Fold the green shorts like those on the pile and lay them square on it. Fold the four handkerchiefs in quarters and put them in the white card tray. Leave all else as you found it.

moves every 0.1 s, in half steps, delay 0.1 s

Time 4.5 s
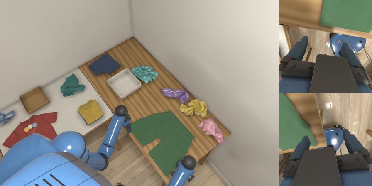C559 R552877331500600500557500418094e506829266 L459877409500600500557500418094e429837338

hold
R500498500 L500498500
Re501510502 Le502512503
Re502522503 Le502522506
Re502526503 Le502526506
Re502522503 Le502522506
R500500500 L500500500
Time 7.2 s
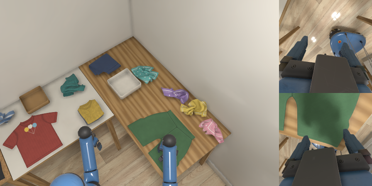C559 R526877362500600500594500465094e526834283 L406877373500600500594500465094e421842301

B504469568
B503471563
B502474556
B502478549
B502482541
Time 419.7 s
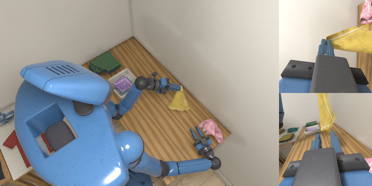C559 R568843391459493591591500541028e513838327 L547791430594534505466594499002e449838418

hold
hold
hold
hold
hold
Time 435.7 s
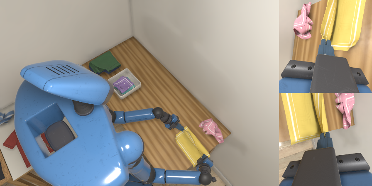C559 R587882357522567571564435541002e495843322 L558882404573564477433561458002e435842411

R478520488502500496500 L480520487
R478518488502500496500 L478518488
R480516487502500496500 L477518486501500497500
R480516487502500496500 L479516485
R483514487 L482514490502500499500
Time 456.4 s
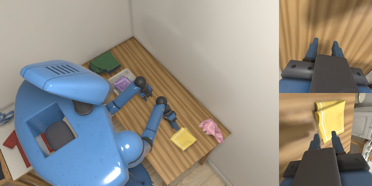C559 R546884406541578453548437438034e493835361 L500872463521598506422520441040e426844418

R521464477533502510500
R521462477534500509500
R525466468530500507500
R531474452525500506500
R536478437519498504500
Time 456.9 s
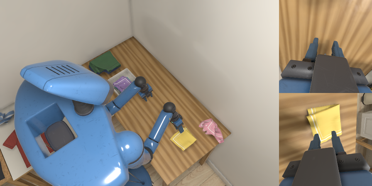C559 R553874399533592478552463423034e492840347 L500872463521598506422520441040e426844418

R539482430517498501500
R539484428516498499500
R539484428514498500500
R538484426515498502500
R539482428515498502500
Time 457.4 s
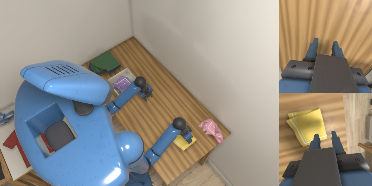C559 R564869379532595495554478419034e490844334 L500872462521598506422520441040e426844418

R539482428514498500500
R539484428516498499500
R538484426517498501500
R539482428515498502500
R539482428514498500500
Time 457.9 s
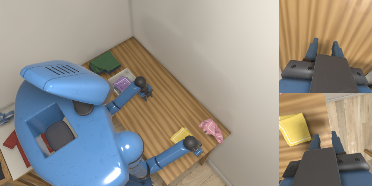C559 R575865358530595511556492418034e489844327 L500872463521598506422520441040e426844418

R539482428514498500500
R535484435513498501500
R525488451510500501500
R517492470507500500500
R507496489
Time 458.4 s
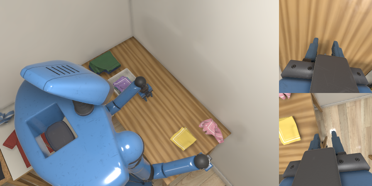C559 R584861342529593524558503418034e495843324 L500872462521598506422520441040e426844418

hold
hold
hold
L515498486498500501504
L531496471497500502500
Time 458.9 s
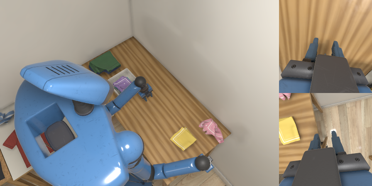C559 R584860341529592524558503418034e496843324 L501872462520598506422520441040e426844418

L549494454496502505500
L563492443494502506500
L568492440493500507500
L569492437492500505500
L567492438493502504500
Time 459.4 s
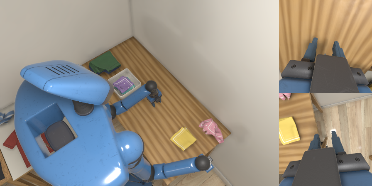C559 R584860341529593524558503418034e496843324 L517871448515599501421513440044e437841419

L567492438494502506500
L567492438493500507500
L567492438492500505500
L567492438493502504500
L569492437493502504500
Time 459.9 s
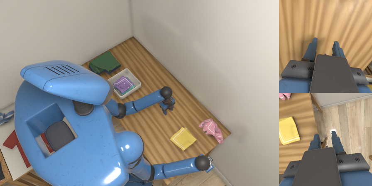C559 R584860341529593524558503418034e496843324 L536869430509599494420504441044e454835419

L567492438493500504500
L567492438493500504500
L567492438493502504500
L567490438493502504500
L567490438493500504500
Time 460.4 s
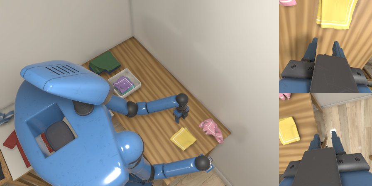C559 R584860341529593524558503418034e496843324 L555867413504599488419496442044e472824415

L565492442493500504500
L554494451493500504500
L538494466
L518496484
hold
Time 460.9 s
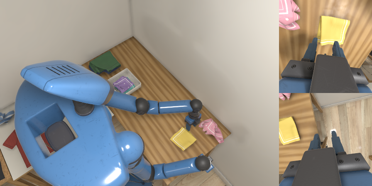C559 R584861341529593524558503418034e496843324 L569865400499599484419490442044e489805410

L498500501
hold
hold
R500508500e500506500 L500508500e503502501
R500522500e500522500 L500522500e503516501
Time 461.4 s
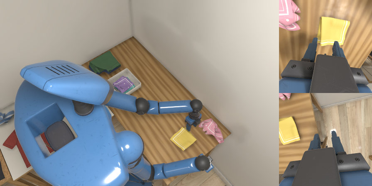C559 R584861341529592524558503418034e496843324 L569865400500599484419490442044e489805410

R500536500e500536500 L500536500e503532501
R500548500e497542499 L500546500e503538501
R500548500e496540500 L500546500500502500500e503536501
R499540498e498538501 L500540500e501536502
R499534498e500538500 L500536500500500500500e501538502
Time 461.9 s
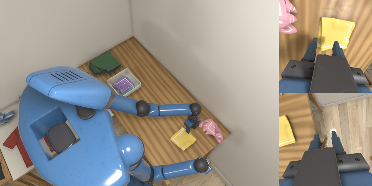C559 R584872341529593524558503418034e495852324 L569877400500599484419490443044e490813410

R498536501e500540500 L498538501e500540500
R498538501e500540500 L498538501e500540500
R500540500e500540500 L500540500e500540500
R500538500e503540501 L500538500e500540500
R500532500e506540501 L500532500e500540500
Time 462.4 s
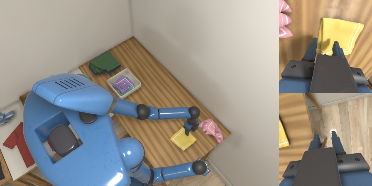C559 R584883341529593524558503418034e495863324 L569888400500599484419490442044e490824410

R500518500e507532500 L500518500e500534500
hold
hold
hold
hold
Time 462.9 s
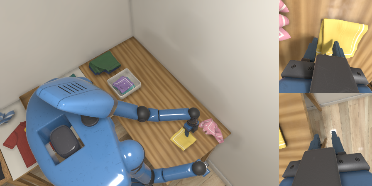C559 R584886341529592524558503418034e496869324 L569891400500599484419490442044e490830410

hold
L500510500
L502520499
L502522499
L502520499
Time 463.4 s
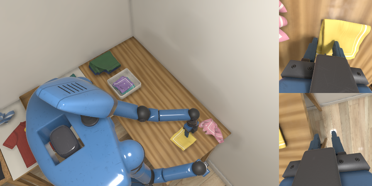C559 R584887341529593524558503418034e496869324 L570894400499599483419490442044e490830410

L503514501
L503508501
L502506499
hold
hold
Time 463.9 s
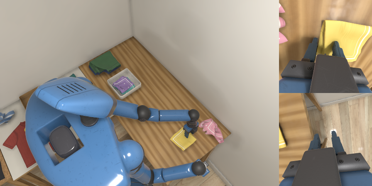C559 R584886341529592524558503418034e496869324 L570896400500599484419490442043e491828410

L502506499498500501477
L499506498
L494506494
L489506490
L485506488
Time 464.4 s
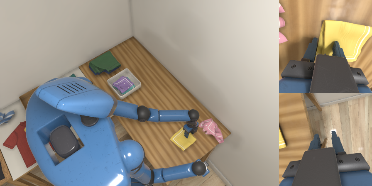C559 R584887341529593524558503418034e496869324 L570896399500599484419491442039e490829409

L486504490
L491504494498500501497
L496504498498500501490
hold
L498506501500500500509
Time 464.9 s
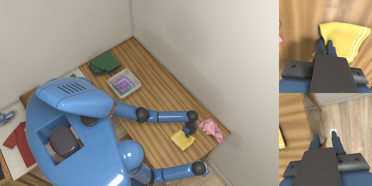C559 R584886341529592524558503418034e496869324 L568897398500599483419490442011e488832409

hold
hold
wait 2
L499504498500500500490
L499504498500500500490
L497504499500500500490
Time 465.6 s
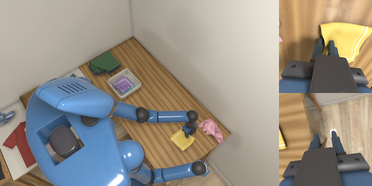C559 R584886341529592524558503418034e496869324 L568897398500599483419490442020e488832409

hold
L497504499500500500491
L500506500500500500495
L500506500500500500495
L497504499500500500495
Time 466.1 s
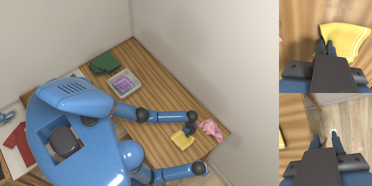C559 R584886341529592524558503418034e496869324 L568897398500599483419490442011e488832409

L497506499
hold
hold
hold
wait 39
L495506496
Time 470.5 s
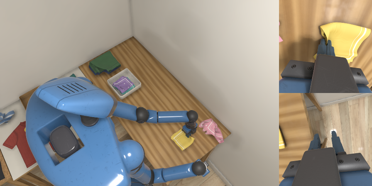C559 R584886341529592524558503418034e496869324 L568896398500599483419490442004e488833409

L492506495
L492506495
hold
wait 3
L496504498
R500492500e500490500 L496496498e500492500
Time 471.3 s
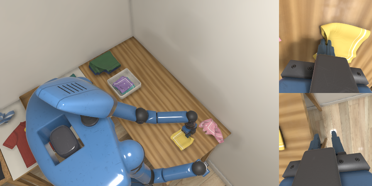C559 R584886341529592524558503418034e496869324 L567896397500599483419490442004e487834408

R500476500e500476500 L497480499e500474500
R500460500e500462500 L500464500e500462500
R500450500e503458501 L500450500500500500500e500458500
R500446500e507458500 L498444501e500458500
R500454500e503460501 L500454500e500460500
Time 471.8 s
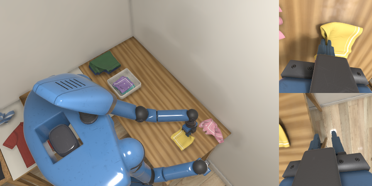C559 R584878341529593524558503418034e497862324 L567889397500599483419490442004e487827408

R500462500e500460500 L500464500e500460500
R500464500e498460501 L499462498e500460500
R500460500e500460500 L499458498e500460500
R497460499e500460500 L500460500e500460500
R497462499e498462501 L498464501e500460500
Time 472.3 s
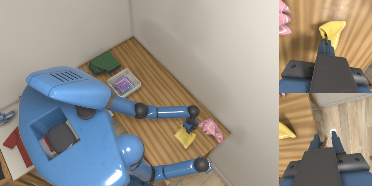C559 R584866341529593524558503418034e497850324 L567877397500599483419490442004e487816408

R500472500e496462500 L498472501e500460500
R500488500e496476500 L500486500e500474500
hold
R500500500
hold
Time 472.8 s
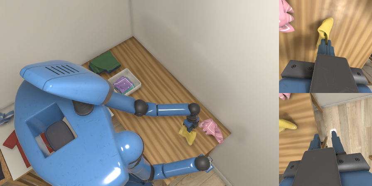C559 R584861341529593524558503418034e496843324 L567871397500599483419490442004e487808408

hold
hold
hold
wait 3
L489490502504500500500
L480478506506498498500
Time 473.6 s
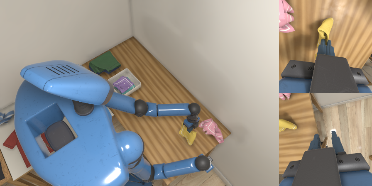C559 R584861341529593524558503418034e496843324 L566871397500599484419490442004e486809408

L469470510511498498500
L459468517515498498500
L453474523514498496500
L450480529514500496500
L449484532514500496500
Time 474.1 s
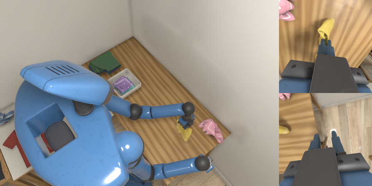C559 R584861341529593524558503418034e496843324 L558864401503600494420499440004e477819407

L450486529514500496500
L458488524511500495500
L471492518508500497500
L486496509
L497498502
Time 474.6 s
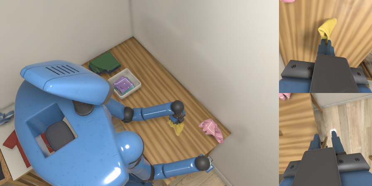C559 R584861341529592524558503418034e496843324 L546860408507600505420509441004e466828408

hold
hold
hold
hold
hold
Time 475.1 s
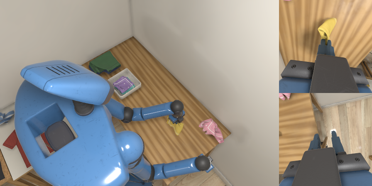C559 R584861341529593524558503418034e496843324 L545860408507600505420509441004e466829408

hold
hold
hold
hold
hold
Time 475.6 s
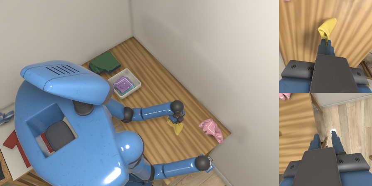C559 R584861341529593524558503418034e496843324 L545860408507600505420509441004e466829408

L491496520503500498500
L483494544504500495500
L474490567505500492500
L468486584506500491500
L464486592506500491500
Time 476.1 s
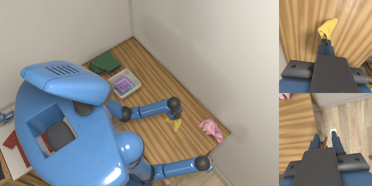C559 R584861341529593524558503418034e496843324 L541858420511599508420514441004e460832413

L464486592508500490500
L465486591509500492500
L465486591509500492500
L464486592508498490500
L464486592506498491500
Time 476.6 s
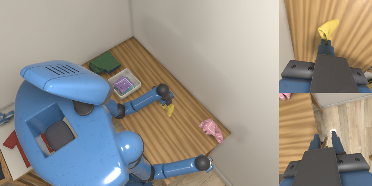C559 R584861341529592524558503418034e496843324 L532855443519597515422524442004e452836419

L464484592506500491500
L463486590508500490500
L461490588507500493500
L459492588507500493500
L456494587506500494500
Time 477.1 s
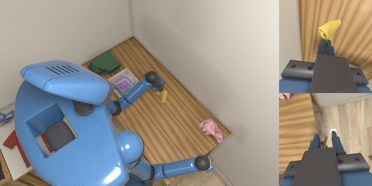C559 R584861341529592524558503418034e496843324 L521851469527594520425534444004e445838426

L453496587506500494500
L453498587506500494500
L453498587506500494500
L454496588506500494500
L453496587506500494500
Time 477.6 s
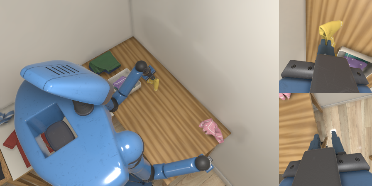C559 R584861341529592524558503418034e496843324 L509850493533591525427542446004e439838432

L455496586506498494500
L454498584506498494500
L456504573506500494500
L460512556506500491500
L460516549506500491500
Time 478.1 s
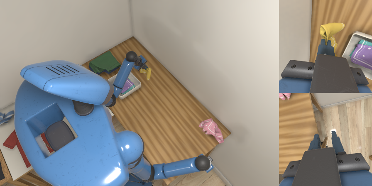C559 R584861341529592524558503418034e496843324 L496850516539588529430548448004e434837441

L461518546507500493500
L461520536507500493500
L463522524506500491500
L464522504506498491500
L464526485507498493500
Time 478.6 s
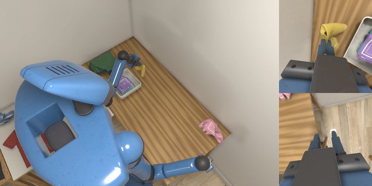C559 R584861341529593524558503418034e496843324 L485856528546582534434557451004e428838440

L465526475506500494500
L465526475506500494500
L468526475506500491500
L469528477505500492500
L471528480506500494500
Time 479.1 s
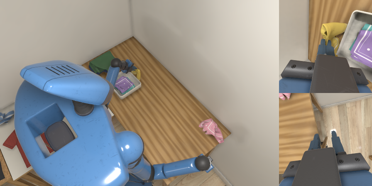C559 R584861341529592524558503418034e496843324 L476863522551577539439564454004e420843427

L475526483506500494500
L474528481505500492500
L475526480505500492500
L473522479504500495500
L473518479
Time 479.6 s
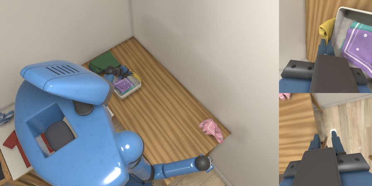C559 R584861341529593524558503418034e496843324 L467872516557571543443571458004e415845414

L473516479502500499500
L473512479501500497500
L475510483
L483506487502500499500
L491504494
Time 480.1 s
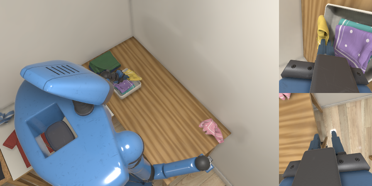C559 R584861341529593524558503418034e496843324 L461875511558569543444572459004e414845408

hold
hold
hold
hold
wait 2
L495500496498500501500
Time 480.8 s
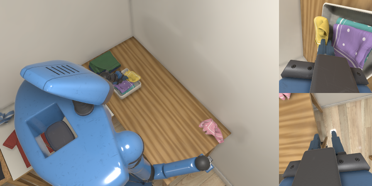C559 R584861341529593524558503418034e496843324 L459876510558569544445572459004e413845406

L487502491
L483504487499500503500
L478506483498500504500
L475508483496500505500
L476506484496500505500
